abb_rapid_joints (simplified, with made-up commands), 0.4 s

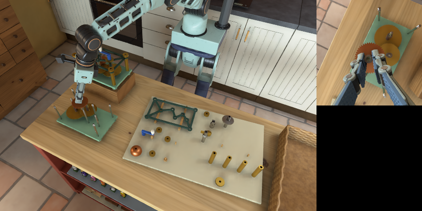R joints 3 55 -29 55 14 56 28, 720 -253 1031, 23 -28 -93, -77 -63 0, 15. Torso joints 402. Base. Camera 1118 289 1703, -58 -26 -77, -43 90 1
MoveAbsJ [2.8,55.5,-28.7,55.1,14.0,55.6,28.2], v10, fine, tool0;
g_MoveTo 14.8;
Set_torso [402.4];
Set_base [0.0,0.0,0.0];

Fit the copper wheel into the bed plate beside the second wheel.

MoveAbsJ [2.3,55.4,-28.7,56.5,13.8,54.0,28.3], v20, fine, tool0;
g_MoveTo 0.1;
Set_base [-0.2,0.2,0.0];
